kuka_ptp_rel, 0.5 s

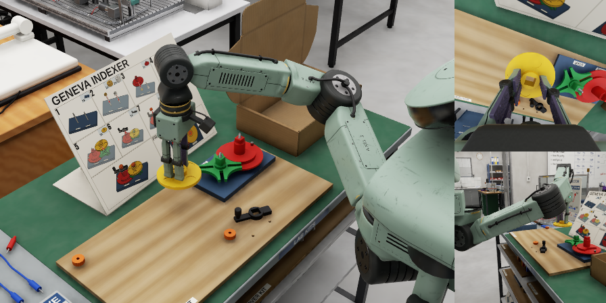R joints 39 111 -72 93 113 -106 40, 702 100 134, 0 1 -100, 36 -93 0, 34. Torso joints 552. Base. Camera -90 769 926, 56 -58 -59, -72 -69 0

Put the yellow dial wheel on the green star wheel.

PTP_REL {A1 12.07, A2 -1.56, A3 3.90, A4 -0.49, A5 -1.12, A6 -4.09, A7 -11.50}
GRIP(25.5)
